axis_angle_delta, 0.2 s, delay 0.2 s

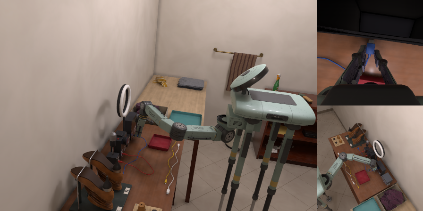R 836 -55 858, 19 3 -98, 11 -99 -1, 20. Base. Camera 466 1672 1921, 12 -90 -42, -98 -17 8

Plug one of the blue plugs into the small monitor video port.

position: 0.4 0.1 0.0; gripper: 0.0
base: 0.0 0.0 0.0
